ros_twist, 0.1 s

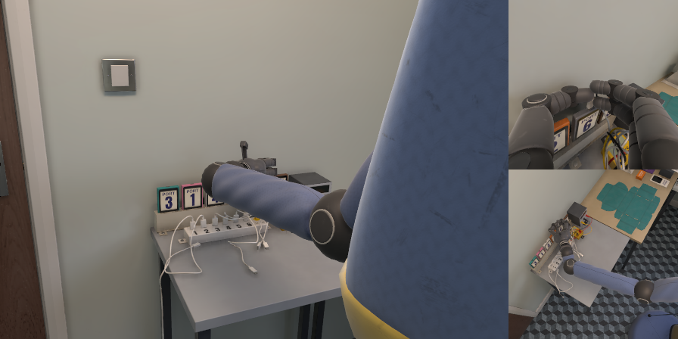R 982 -601 176, 47 -86 -19, -86 -50 12, 0, tips 0 -11 158, 15 4 158, -15 11 161. Base. Camera 47 349 602, 67 -67 -31, -70 -72 4

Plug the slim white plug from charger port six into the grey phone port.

twist: {linear: {x: 0.001, y: -0.011, z: -0.002}, angular: {x: 0.01, y: 0.00, z: 0.04}}
gripper: {position: 0.000}
thumb: {thumb_x: 0.000, thumb_y: 0.000, thumb_z: 0.000}
index: {index_x: 0.000, index_y: 0.000, index_z: 0.000}
middle: {middle_x: 0.000, middle_y: 0.000, middle_z: 0.000}
cmd_vel: {linear: {x: 0.000, y: 0.000}, angular: {z: 0.00}}
